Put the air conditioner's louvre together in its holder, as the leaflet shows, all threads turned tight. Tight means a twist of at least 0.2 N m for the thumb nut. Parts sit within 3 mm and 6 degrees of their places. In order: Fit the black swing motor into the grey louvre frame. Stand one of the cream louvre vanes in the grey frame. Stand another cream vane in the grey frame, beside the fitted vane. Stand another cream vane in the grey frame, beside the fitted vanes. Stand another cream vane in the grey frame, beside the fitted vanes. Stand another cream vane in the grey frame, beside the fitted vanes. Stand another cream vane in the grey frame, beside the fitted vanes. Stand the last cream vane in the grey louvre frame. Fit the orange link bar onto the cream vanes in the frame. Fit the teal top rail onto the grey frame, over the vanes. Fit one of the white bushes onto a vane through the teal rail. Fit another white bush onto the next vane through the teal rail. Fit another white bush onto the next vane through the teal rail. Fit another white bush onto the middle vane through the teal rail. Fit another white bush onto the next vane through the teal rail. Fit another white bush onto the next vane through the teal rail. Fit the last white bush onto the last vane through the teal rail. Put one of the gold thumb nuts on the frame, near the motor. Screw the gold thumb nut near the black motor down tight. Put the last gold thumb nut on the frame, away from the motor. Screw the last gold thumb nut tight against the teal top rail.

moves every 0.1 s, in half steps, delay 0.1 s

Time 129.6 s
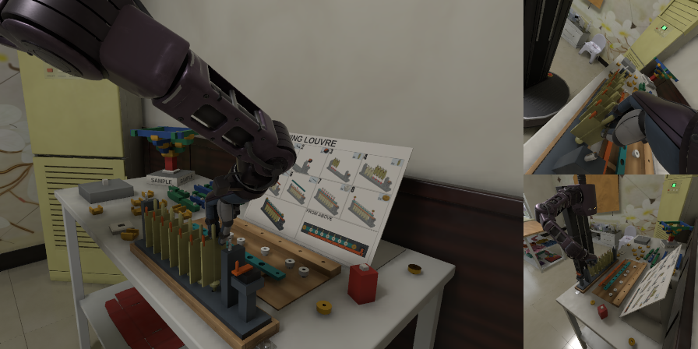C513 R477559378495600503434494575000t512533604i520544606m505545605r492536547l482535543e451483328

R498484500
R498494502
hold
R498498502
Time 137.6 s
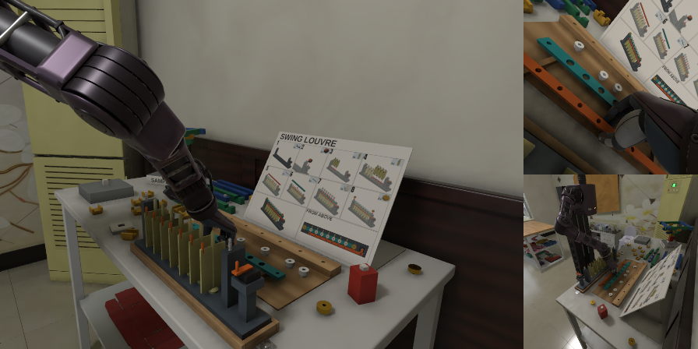C513 R470586414490599491573513567013t513526605i520552606m506552606r492534555l482533550e451500347

Rt500505499i499497499m500497499
Rt501513496i498494498m499495497r500500498l500500498
Rt502521492i498492496m499493495
Rt503521491m499492495r500500497l501500498
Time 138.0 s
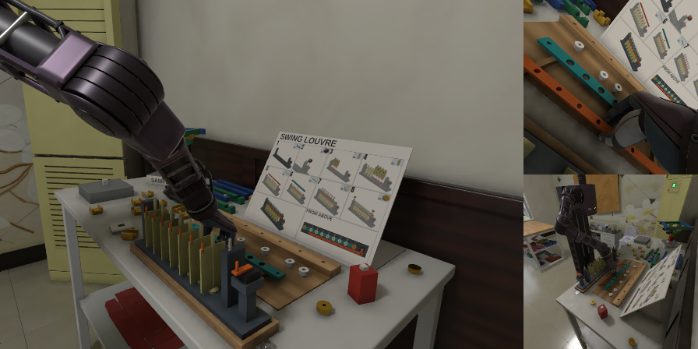C513 R470586414490599491573513567010t512527605i520550606m505550606r492534554l482533549e451500347

Rt503521492i498489496m499490496l501501498
Rt502519493r500500498
Rr500500498l500500498
Rm500489495r500500498l500500498
hold
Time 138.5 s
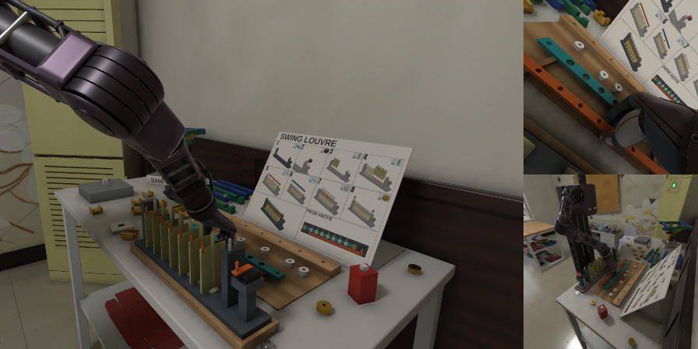C513 R470586414490599491573513567009t512528604i519550606m504550606r492534551l482534546e451500347

R500498500t503520492i499489496r500500498l500500498
R500496500
R498492500
R498484500r500501498l500501499
R498478500
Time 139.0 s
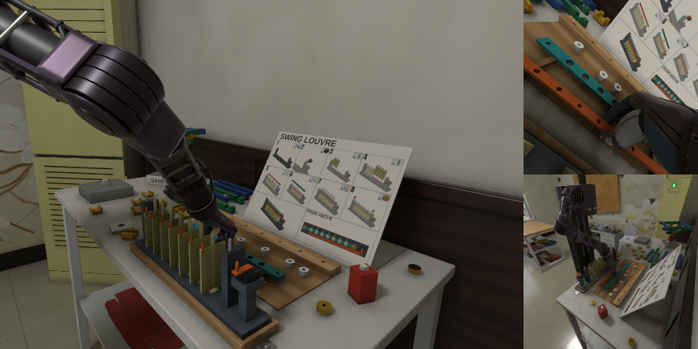C513 R470586414490599491573513567009t512528604i520549606m505550606r492534549l482534544e451500347

R496464498
R495446490e510464475
R491418477r499501499l500501499e511446457
R488392461
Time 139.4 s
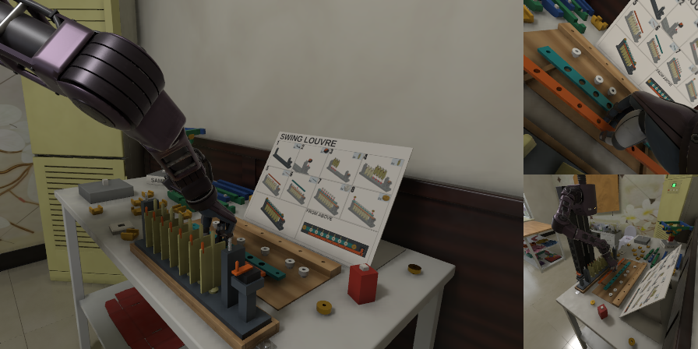C513 R470579413490599492573513567009t512528604i520549606m505550606r492535547l482535543e452496344

R483378443
R478376427
R473402410
R468446392
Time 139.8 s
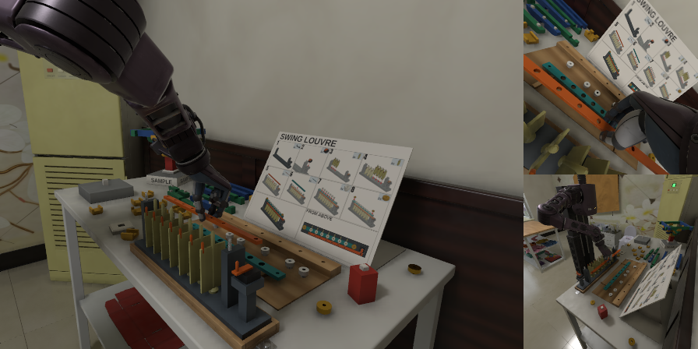C513 R467557403491599492573513567009t512528604i520549606m505550606r491536547l482536542e451482329

R470488398
R478514427
R488522463
R497520488
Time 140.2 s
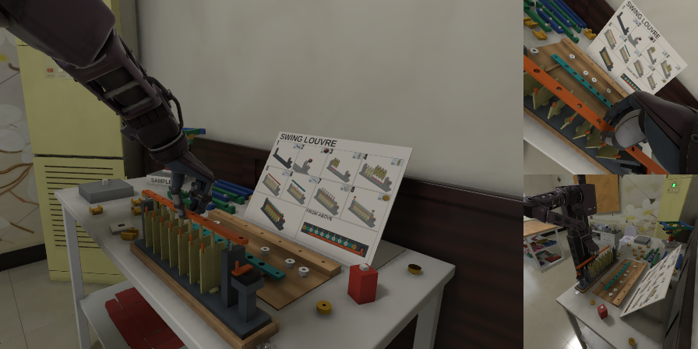C513 R462551384491599492573512567009t512528604i520549606m505550606r491536547l482536542e443475312

R500512500
hold
hold
hold
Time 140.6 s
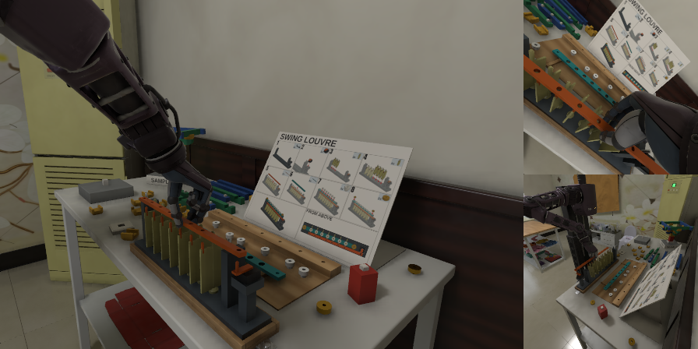C513 R462554382490599491573513567009t512528604i520549606m505550606r491536547l482536542e442475311

R498500502
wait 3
R500506502
R500512504500502502500
R500512504
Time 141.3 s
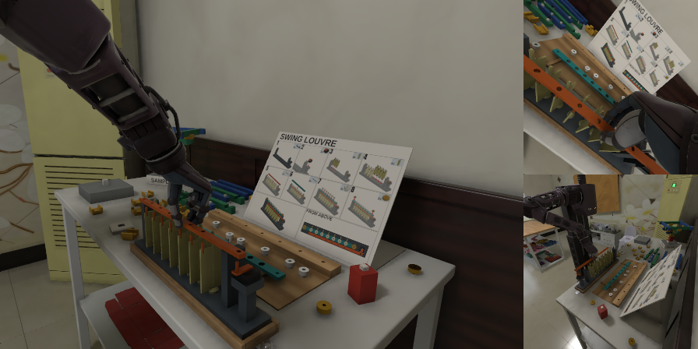C513 R462555382490599491573513567009t512528604i520549606m505550606r491536547l482536542e442475311

hold
hold
hold
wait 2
R500502500498502502500
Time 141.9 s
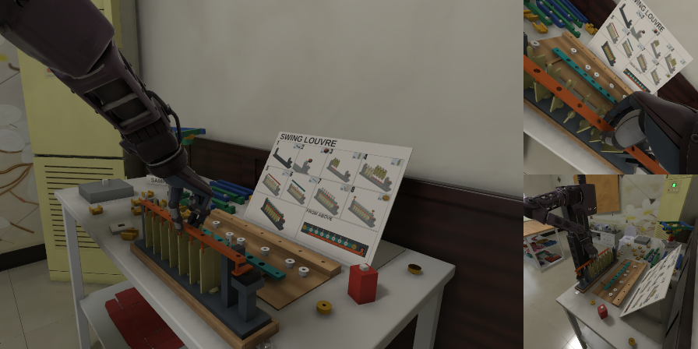C513 R462556383489599491573514567009t512528604i520549606m505550606r491536547l482536542e443476312

R500506500
R500508502
R498510502
R498512500
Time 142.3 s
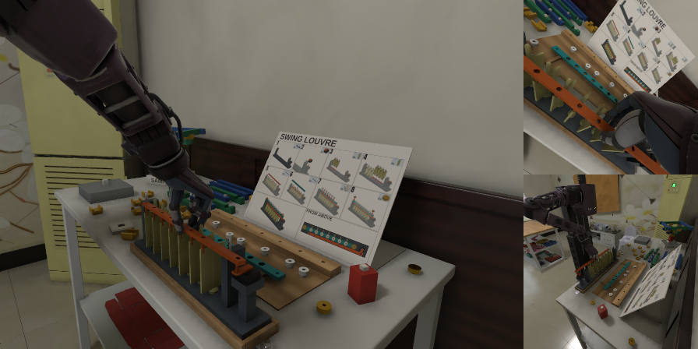C513 R462557383488599491574515566009t512528604i520549606m505550606r491536547l482536542e443476313

R498512500
R498512500
R498512502
R498508502
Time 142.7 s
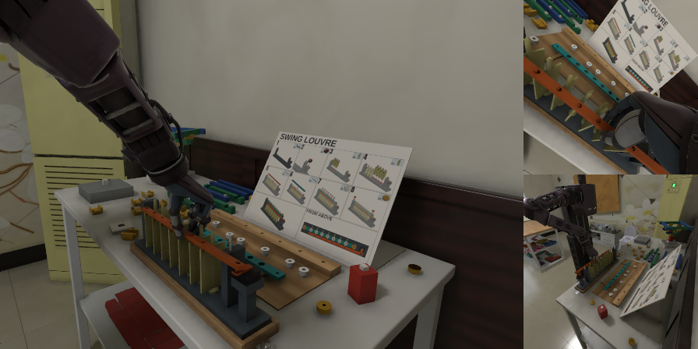C513 R462560382488599491574515566009t512528604i520549606m505550606r491536547l482536542e444477314

hold
hold
R500502500t501510497i499494498m500495498
Rt500499500i500499500m500499500
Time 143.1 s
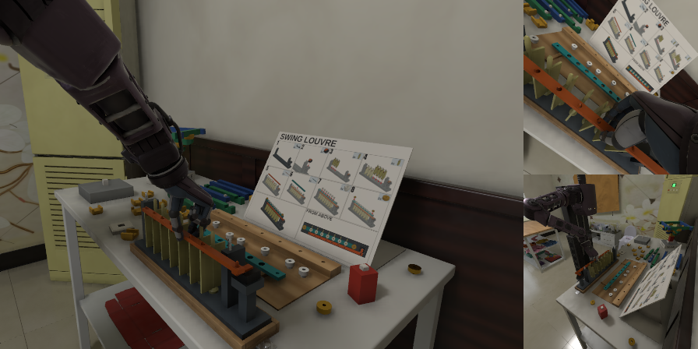C513 R462561383488599491574515566009t512528604i520549606m505550606r491536547l482536542e444478314

Rt500498500i500502500m500502500
Rt500497500i500505500m500505500
Rt500496500i500508500m500507500r500500501l500500501
Ri500506500r500498505l501498503
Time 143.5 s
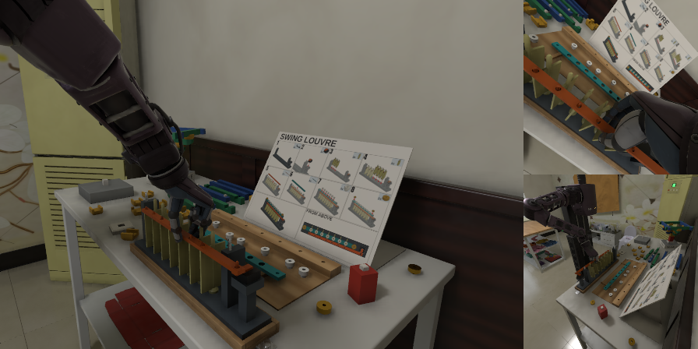C513 R462561382488599491574515566015t512525605i520553606m505553606r491536547l482536542e444478314

Rt500498500i499503500m500502500r500499504l500499503
Rr500498504l500499503
Ri500499500r500500504
Rl501498503
